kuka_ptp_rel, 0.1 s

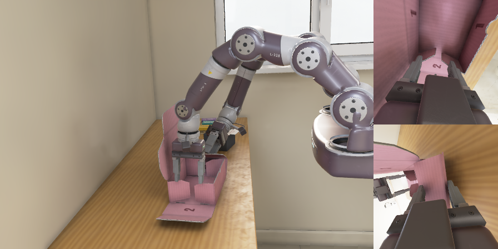R joints 16 41 38 77 78 52 -77, 517 -143 75, 30 71 -63, 4 -67 -74, 59. L joints -11 41 23 76 -2 37 -77, 520 105 83, 4 1 -100, -100 -2 -4, 67. Torso joints 754. Base. Camera 186 1190 554, 28 -93 -25, -96 -28 -6

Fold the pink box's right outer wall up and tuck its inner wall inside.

R: PTP_REL {A1 -1.03, A2 -1.04, A3 -0.19, A4 0.76, A5 -0.41, A6 -1.52, A7 0.96}
R: GRIP(58.7)
L: GRIP(67.9)
